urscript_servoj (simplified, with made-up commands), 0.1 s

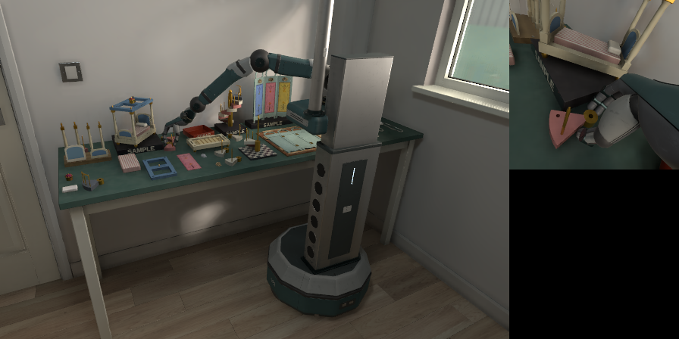R joints -62 73 60 6 32, 391 688 820, -21 28 -93, 80 60 0, 36, tips 15 20 124, 21 71 125, 4 71 125. Torso joints 672. Base. Camera -1225 979 1479, 81 -38 -45, -41 -91 3
servoj([-1.0822, 1.2687, 1.0403, 0.1032, 0.5616])
rq_move(159)
set_thumb([0.015, 0.020, 0.124])
set_index([0.021, 0.071, 0.125])
set_middle([0.004, 0.071, 0.125])
set_torso([0.672])
set_base([0.000, 0.000, 0.0000])

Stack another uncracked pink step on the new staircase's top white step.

rq_move(181)
set_thumb([0.015, 0.023, 0.124])
set_index([0.021, 0.066, 0.125])
set_middle([0.004, 0.066, 0.125])
set_base([0.000, 0.000, -0.0002])
